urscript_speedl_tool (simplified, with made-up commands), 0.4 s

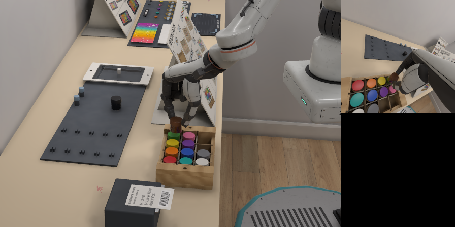R 38 748 1331, -6 100 2, -74 -6 67, 14, tips 21 41 177, 22 89 178, 9 64 89, -14 61 79, -31 60 72. Base. Camera 859, 1 49 87, 100 -2 0

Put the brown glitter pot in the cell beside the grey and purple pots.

speedl(in_tool([-0.047, -0.170, -0.009, -0.01, 0.01, 0.03]), a=5)
rq_move(255)
set_thumb([0.000, 0.000, 0.000])
set_index([0.000, 0.000, 0.000])
set_middle([0.000, 0.000, 0.000])
set_ring([0.000, 0.000, 0.000])
set_little([0.000, 0.000, 0.000])
set_base([0.000, 0.000, 0.000])
